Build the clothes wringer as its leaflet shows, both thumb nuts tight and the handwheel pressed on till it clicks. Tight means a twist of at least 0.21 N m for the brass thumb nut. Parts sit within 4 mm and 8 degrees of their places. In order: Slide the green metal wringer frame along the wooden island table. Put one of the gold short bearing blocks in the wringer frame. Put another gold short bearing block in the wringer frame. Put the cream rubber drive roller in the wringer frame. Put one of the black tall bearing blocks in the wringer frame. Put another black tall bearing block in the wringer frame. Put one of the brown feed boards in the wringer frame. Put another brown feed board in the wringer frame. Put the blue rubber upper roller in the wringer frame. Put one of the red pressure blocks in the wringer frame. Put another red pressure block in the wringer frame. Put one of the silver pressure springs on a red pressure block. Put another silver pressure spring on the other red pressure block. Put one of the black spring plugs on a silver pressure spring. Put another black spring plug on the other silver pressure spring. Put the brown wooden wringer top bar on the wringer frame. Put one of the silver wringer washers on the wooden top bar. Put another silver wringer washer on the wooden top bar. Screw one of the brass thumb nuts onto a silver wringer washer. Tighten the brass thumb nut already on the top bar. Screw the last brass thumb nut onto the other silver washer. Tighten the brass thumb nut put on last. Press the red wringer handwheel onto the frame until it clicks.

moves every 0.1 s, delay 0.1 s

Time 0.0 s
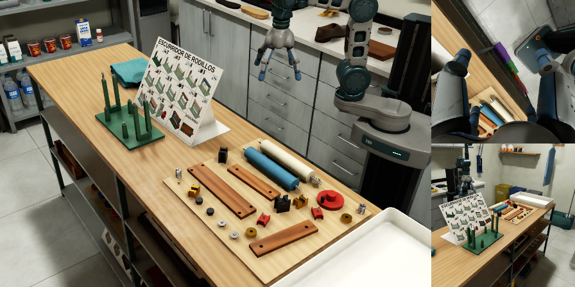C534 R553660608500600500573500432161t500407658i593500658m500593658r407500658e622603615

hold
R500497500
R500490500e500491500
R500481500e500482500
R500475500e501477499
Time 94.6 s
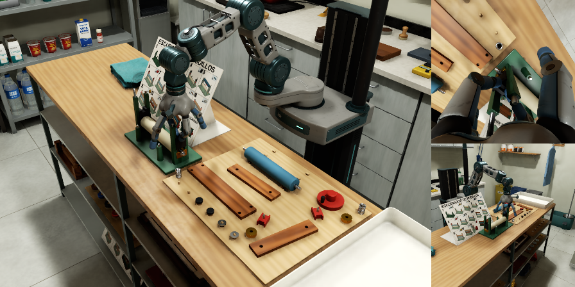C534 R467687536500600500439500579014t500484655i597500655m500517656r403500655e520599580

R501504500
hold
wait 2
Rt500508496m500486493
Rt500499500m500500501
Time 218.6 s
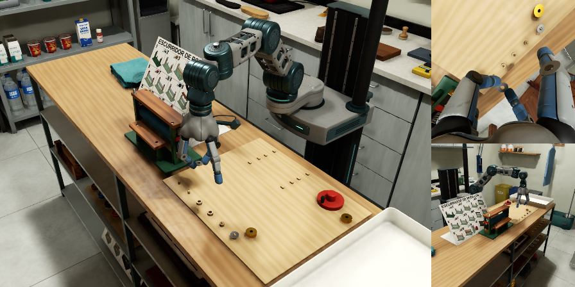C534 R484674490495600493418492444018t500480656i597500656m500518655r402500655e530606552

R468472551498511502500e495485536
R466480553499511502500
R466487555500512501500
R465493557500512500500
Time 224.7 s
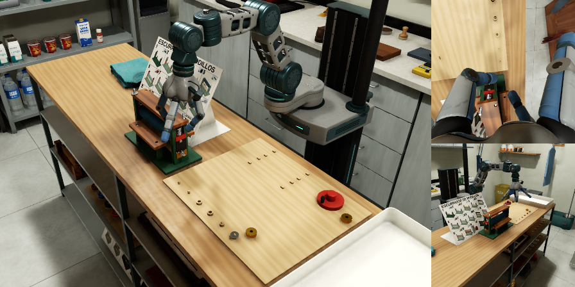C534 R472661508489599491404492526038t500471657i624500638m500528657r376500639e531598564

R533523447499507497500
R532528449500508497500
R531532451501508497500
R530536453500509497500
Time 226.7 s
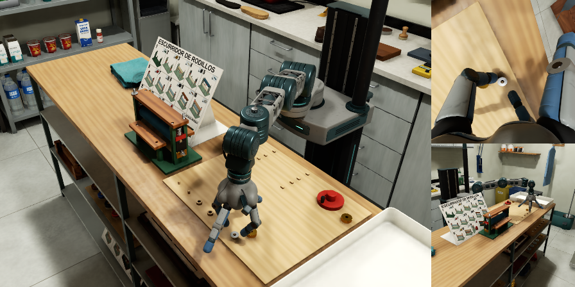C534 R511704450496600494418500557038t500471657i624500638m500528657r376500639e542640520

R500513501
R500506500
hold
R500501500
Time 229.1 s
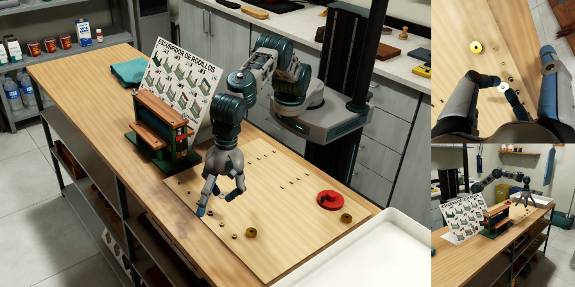C534 R501689472495600494418500557019t500480655i601500654m500518654r401500655e539614536

R477469552r501500500
R477468552r501500500
R477468552
R477469552501501499500
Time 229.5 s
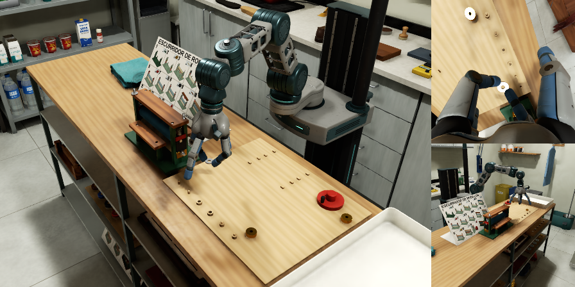C534 R492675494495600494418499557019t500480655i598500656m500518654r402500656e537601553

R477471552501502499500
R477473554501504499500
R476478556501505499500
R475484556501506500500m500494498
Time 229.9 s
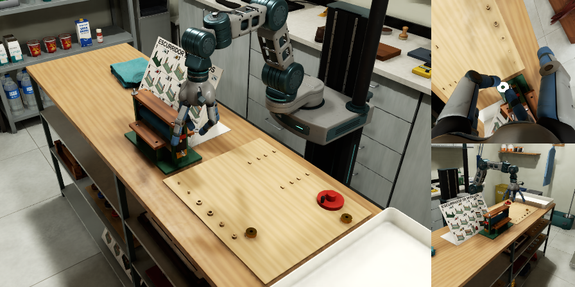C534 R482663516495600494420500560019t500480655i598500656m500518654r403500656e537595568

R477492551500506500500
R481498544500505500500
R487503530501504500500t500504499
R493506516501503500500
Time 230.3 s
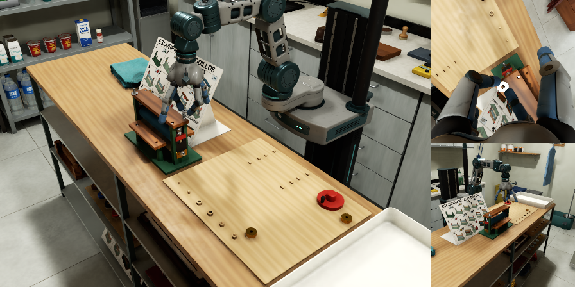C534 R473661536495600494425500566019t500480655i598500656m500517655r403500656e536593580

R497507507m500494497
R499506503t500505498m500493497
R500504501
R500502499
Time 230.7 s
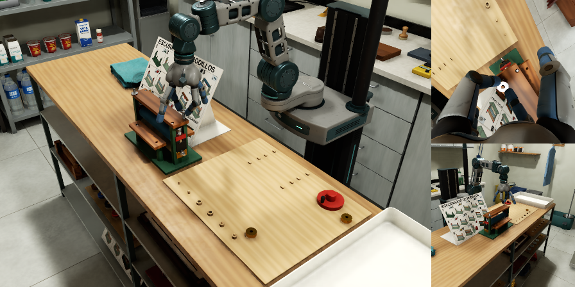C534 R471663539495600495426500568018t500481656i598500656m500518655r403500656e535592581

hold
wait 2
R500501500
hold
R500503500
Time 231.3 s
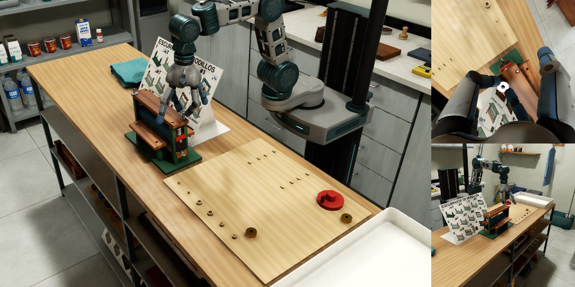C534 R471664539495600495426499568018t500481656i598500656m500518655r403500656e535592581

R500504500
R500505500
R500505500
R500506500
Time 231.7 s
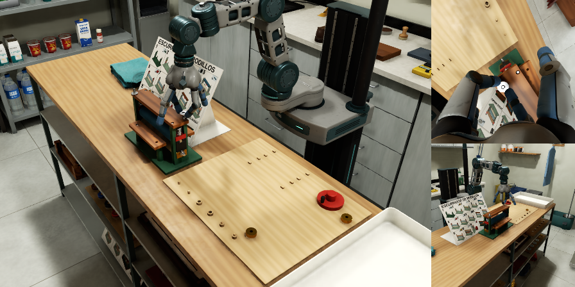C534 R471665539495600495426499568018t500481656i598500656m500518655r403500656e535592581

R500506500
R500504500
hold
hold
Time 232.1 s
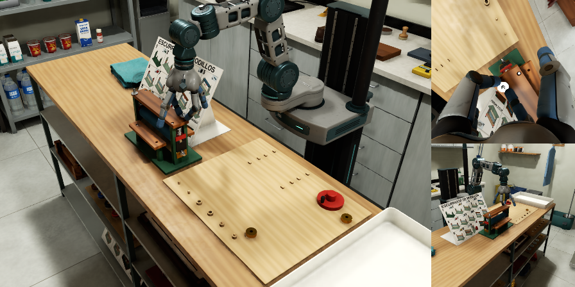C534 R471668539495600495426499568018t500481656i598500656m500518655r403500656e535593581

hold
Rt500502499m500496498
Rt500499500m500499500
Rt500498500m500502500
Rt500496500m500504500
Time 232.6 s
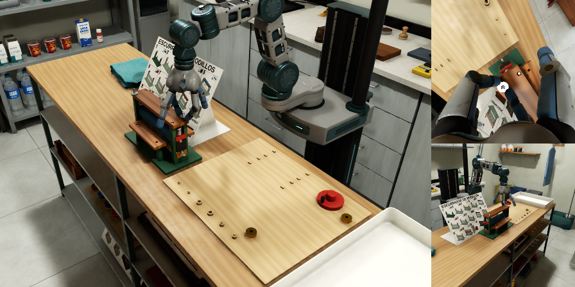C534 R471668539495600495426499568020t500480656i598500656m500519656r403500656e535593581

hold
Rt500497500i505500498m500504500r495500498
Rt500497501i515500491m500505501r485500491
Rt500497501i518500489r482500489
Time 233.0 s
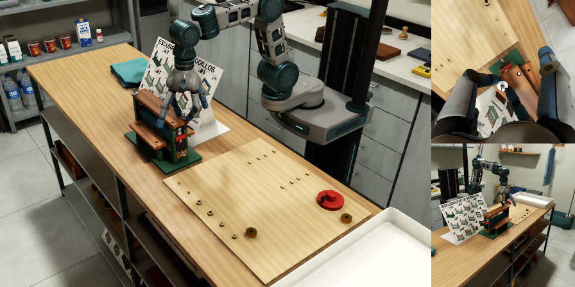C534 R471668539495600495426499568028t500476656i600500655m500523655r400500655e535593581

R500495500t500497501i518500488m500504501r483500489
R500487500t500498501i513500490m500503501r487500490
R500483500i508500493m500502501r491500493
R500486500
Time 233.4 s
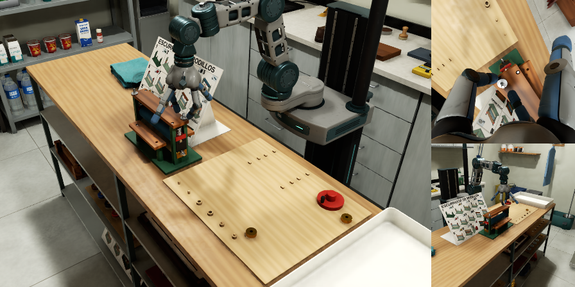C534 R471664539495600495426499568036t500473657i620500641m500527657r380500642e535592581

R500491500i502500498
Rr499500499
Ri501500499
hold
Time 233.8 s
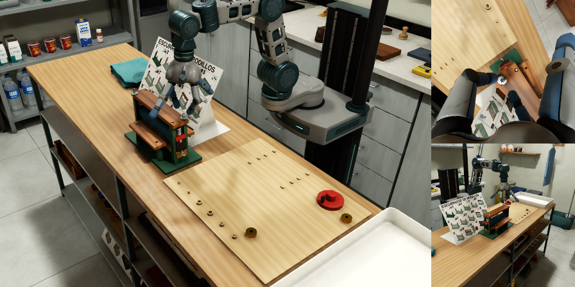C534 R471661539495600495426499568037t500472657i623500639m500528657r376500638e536592581

Ri501500499
Rt500496501i499500500m500503501r501500501
Rt500481505i492500506m500519505r508500506
Rt500463506i481500514m500542506r519500514
Rt500449500i475500516m500556500r526500516
Rt500455495i478500513m500547495r523500513
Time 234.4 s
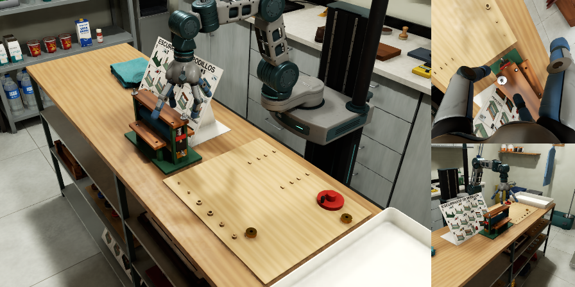C534 R471661539495600495426499568092t500444664i612500648m500555664r388500648e535592581

Rt500472494i486500507m500529494r514500507
hold
hold
hold
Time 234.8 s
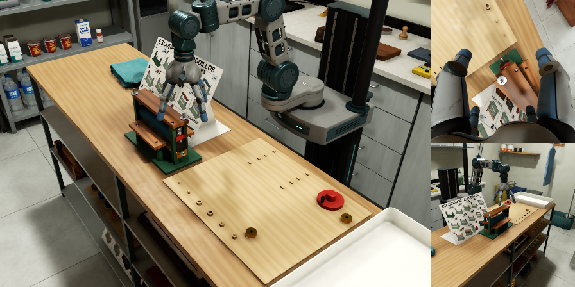C534 R471661539495600495426499568161t500407658i594500657m500593658r406500657e535592581

R507498489500494500500t500512500i487500500m500488500r513500500
R514496476500486500500
R520498465501476501500t500511500i489500500r511500500
R523502460501468502500t500510500i489500500m500491499r511500500
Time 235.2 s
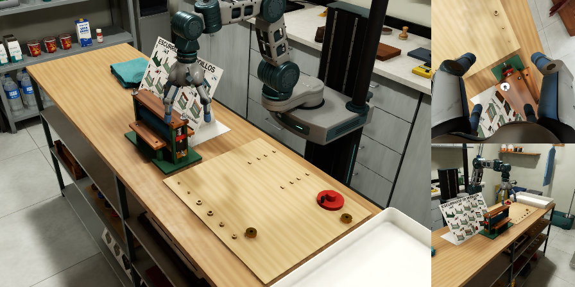C534 R475660532495600495418499557146t500418658i583500658m500583658r417500658e536592580

R524507457501463501500t500511500i489500500m500490500r511500500
R525511456502462500500t500511500i489500500m500490500r511500500
R524516457503461500500t500510500i489500500m500489500r511500500
R523520458502461500500t500511500i489500500m500490500r511500500
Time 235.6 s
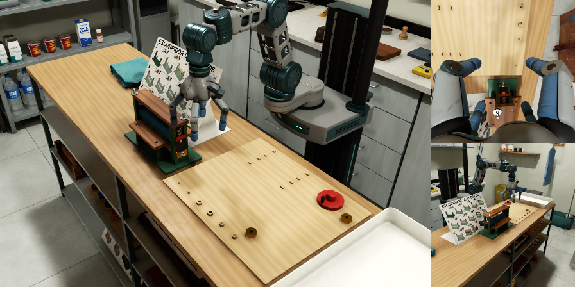C534 R486664514497600495400497506122t500431658i571500658m500572658r429500658e537594571

R522521461501461500500t500511500i489500500m500490500r511500500
R521520463501461501500t500511500i489500500m500489500r511500500
R521520465501461501500t500511500i489500500m500489500r511500500
R520520465501462501500t500512500i488500500m500489500r512500500
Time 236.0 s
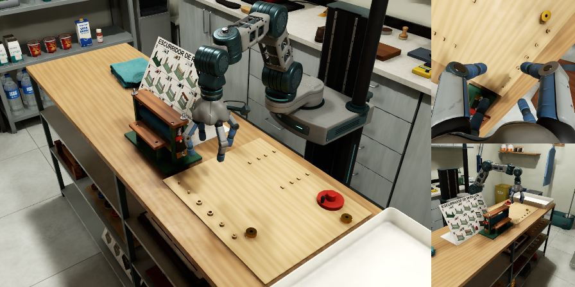C534 R495672498499600497414497449095t500445658i558500658m500559658r442500658e536598560

R518519466500462501500t500513500i488500500m500488500r512500500
R519519466500461500500t500513500i488500500m500488500r512500500
R520520466501461500500t500513499i487500499m500487499r513500499
R520520466501461501500t500507499i487500499m500487499r513500499
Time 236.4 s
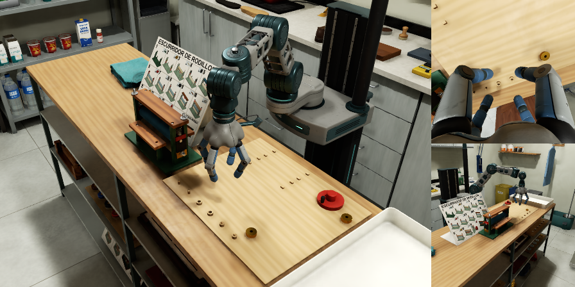C534 R504681483500600498456498410065t500461658i544500658m500546658r456500658e536604550

R519520466500461501500t500502499i498500499m500497499r502500499
R520520465500461500500t500505499i495500499m500494499r505500499
R521522462500461501500t500502500i496500500m500495500r504500500
R522524461499462501500i496500501m500496501r504500501
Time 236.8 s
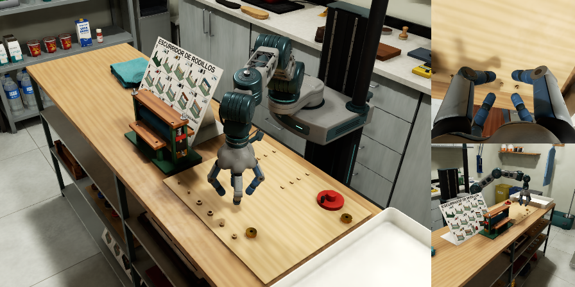C534 R512689468500600499512499401050t500468657i536500657m500537657r465500657e538614537

R522523462499469501500i498500501m500496501
R518521467500477500500t500502500i497500499m500497499r503500499
R512518478500487500500t500499501i499500500m500498500r501500500
R505515490500496500500
